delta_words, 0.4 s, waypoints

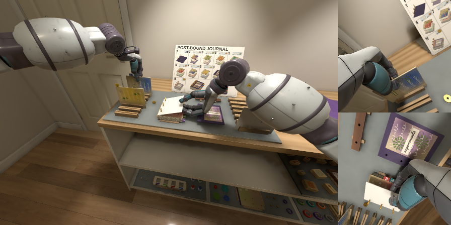R 71 332 501, -87 35 36, 33 94 -11, 13, tips 21 42 153, 29 75 155, 6 75 155. L -179 280 695, 2 99 10, -18 10 -98, 0, tips 21 -49 153, 30 -67 154, 6 -68 154. Base. Camera 413, 0 61 79, 100 0 0

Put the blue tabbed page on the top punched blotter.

R right 72 up 33 near 19 tipaway 3 ccw 8 tipright 14 open 1t499500500i500500500m500499500 L right 6 up 121 near 4 tipnear 1 cw 2 tipleft 2t501488496i500508497m500503499 B500500500
